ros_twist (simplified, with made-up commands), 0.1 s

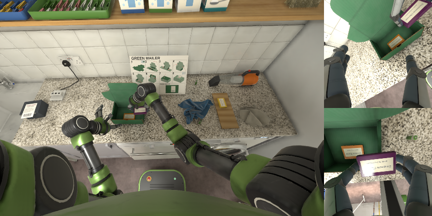R 529 144 131, 8 -3 -100, 5 -100 3, 79, tips 0 -50 145, 12 46 147, -12 46 147. L 436 298 212, 76 1 -65, -48 -67 -56, 126, tips 0 76 146, 12 -74 147, -12 -74 147. Base. Head 0 60. Camera 100 1 895, 50 0 -87, 0 -100 0

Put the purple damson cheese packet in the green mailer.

right_twist: {linear: {x: 0.020, y: 0.199, z: -0.147}, angular: {x: 0.00, y: 0.02, z: -0.09}}
right_gripper: {position: 0.065}
right_thumb: {thumb_x: 0.000, thumb_y: 0.000, thumb_z: 0.000}
right_index: {index_x: 0.000, index_y: 0.000, index_z: 0.000}
right_middle: {middle_x: 0.000, middle_y: 0.000, middle_z: 0.000}
left_twist: {linear: {x: 0.000, y: 0.003, z: -0.001}, angular: {x: 0.00, y: 0.00, z: 0.00}}
left_gripper: {position: 0.126}
left_thumb: {thumb_x: 0.000, thumb_y: 0.000, thumb_z: 0.000}
left_index: {index_x: 0.000, index_y: 0.000, index_z: 0.000}
left_middle: {middle_x: 0.000, middle_y: 0.000, middle_z: 0.000}
cmd_vel: {linear: {x: 0.000, y: 0.000}, angular: {z: 0.00}}
head: {pan: 0.00, tilt: 0.00}
